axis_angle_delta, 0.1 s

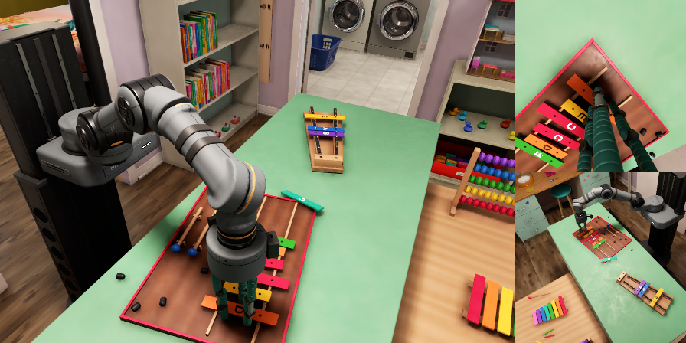R 657 -222 31, 1 -2 -100, 19 -98 2, 38. Base. Camera 873 -590 665, -36 73 -58, 89 45 2

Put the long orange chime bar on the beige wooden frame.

position: 0.0 0.1 0.6; gripper: 2.8
base: 0.0 0.0 0.0
